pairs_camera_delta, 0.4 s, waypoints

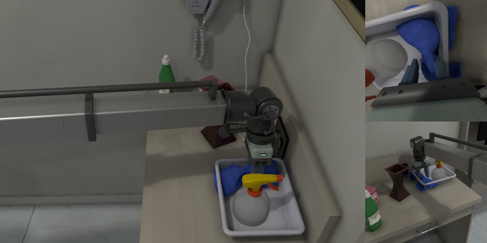R 190 143 926, 0 83 55, -3 -55 83, 40. Camera 1444, 1 -75 -66

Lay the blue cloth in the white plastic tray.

position x=+0 y=+1 z=+1 rotation rx=+0.0 ry=+0.0 rz=-0.1 grip=-10
